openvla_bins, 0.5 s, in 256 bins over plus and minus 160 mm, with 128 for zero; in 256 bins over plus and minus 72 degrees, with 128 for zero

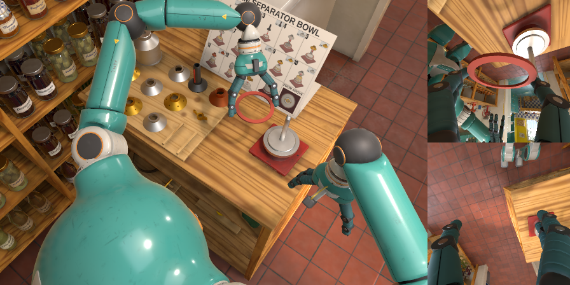R 233 135 786, 0 52 85, -64 -66 40, 126, tips 0 -75 146, 12 74 147, -12 74 147. L 112 -103 998, 12 91 39, 95 -22 21, 112, tips 0 65 147, 12 -57 149, -12 -72 147. Base. Camera 1814, 0 -52 -85

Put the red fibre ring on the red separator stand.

128 128 128 128 128 128 255 128 128 128 128 128 128 128 128 128 202 139 131 127 122 118 197 128 128 128 128 128 128 128 128 128 128 128 128
